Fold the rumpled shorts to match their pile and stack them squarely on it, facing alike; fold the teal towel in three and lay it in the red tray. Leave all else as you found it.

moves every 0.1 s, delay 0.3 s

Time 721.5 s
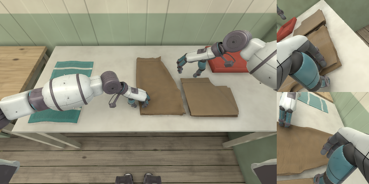C558 R567635367499600500409499542061t521517653i530598655m506598654e656579267 L501669333507600501401507489028t522467653i530418654m506418654e368600288 E500558

L490500500500500503500
L489500500500500503500
L489500500500500503500
L493500500
hold
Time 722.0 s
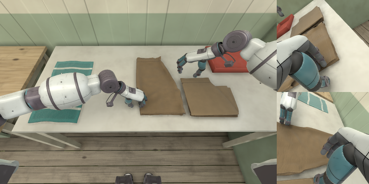C558 R567635367499600500409499542061t521517653i530598655m506598654e656579267 L496669333502600500401502490029t522467653i530418654m506418654e366598288 E500558

Li500501500
hold
L500499501
L498495501
L495490502
L491484505
L489480507i500502500
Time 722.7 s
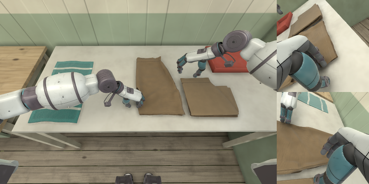C558 R567636367499600500409499542061t521517653i530598655m506598654e656579267 L493669333500600500401500490029t522467653i530417655m506418654e365597287 E500558

L487477509
L487476512t500502500i500498500m500498500
L487478515t500505500i500493500m500494500
L488482516t500509500i500490500m500491500
L490484518499501500500t500510500i500489500m500489500e497487507
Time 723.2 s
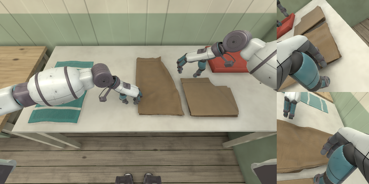C558 R568635367499600500409499542061t521517653i530598655m506598654e656579267 L488661336500600500401500490028t522467653i530419655m506418654e361592287 E500558

L490484521t500511500i500489500m500489500
L490485524500502500500t500511500i500489500m500489500
L490487526t500510500i500491500m500491500
L491487528500502500500t500506500
L491489530
